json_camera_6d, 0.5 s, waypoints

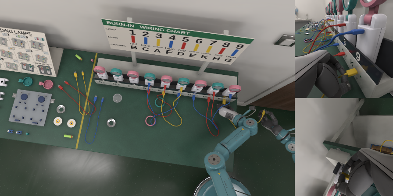R 618 67 1249, -50 -83 -25, -41 -3 91, 1, tips 18 34 106, 18 57 108, 7 44 67. L 439 40 1365, 9 -40 91, 99 15 -3, 0, tips 18 -38 105, 19 -50 107, 7 -45 63. Base. Camera 1357, 1 -24 -97
{"right": {"position": [0.618, 0.067, 1.249], "rotation": [0.764, -0.557, 0.326, -0.408, -0.026, 0.913], "gripper": 0.001, "thumb": [0.018, 0.034, 0.106], "index": [0.018, 0.057, 0.108], "middle": [0.007, 0.044, 0.067]}, "left": {"position": [0.439, 0.040, 1.365], "rotation": [0.121, -0.904, -0.411, 0.989, 0.146, -0.030], "gripper": 0.000, "thumb": [0.018, -0.038, 0.105], "index": [0.019, -0.050, 0.107], "middle": [0.007, -0.045, 0.063]}, "base": [0.000, 0.000, 0.000]}

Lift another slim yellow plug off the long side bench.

{"right": {"position": [0.619, 0.067, 1.249], "rotation": [0.764, -0.557, 0.326, -0.408, -0.025, 0.913], "gripper": 0.000, "thumb": [0.018, 0.036, 0.105], "index": [0.018, 0.054, 0.106], "middle": [0.007, 0.044, 0.067]}, "left": {"position": [0.440, 0.039, 1.365], "rotation": [0.122, -0.904, -0.410, 0.989, 0.147, -0.030], "gripper": 0.018, "thumb": [0.017, -0.024, 0.108], "index": [0.017, -0.071, 0.108], "middle": [0.006, -0.043, 0.074]}, "base": [0.000, 0.000, 0.000]}
